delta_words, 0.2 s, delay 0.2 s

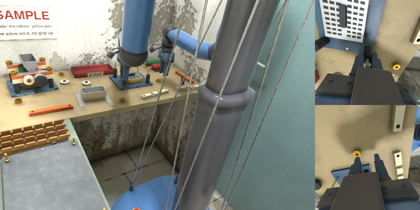R 97 494 1187, 0 100 0, 48 0 -88, 34. L -113 504 1087, 0 100 0, 52 0 -86, 21. Base. Camera 572, 6 51 86, 99 -12 0

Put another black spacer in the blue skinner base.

R right 0 tipaway 0 L down 15 tipaway 0 close 20 B500500500
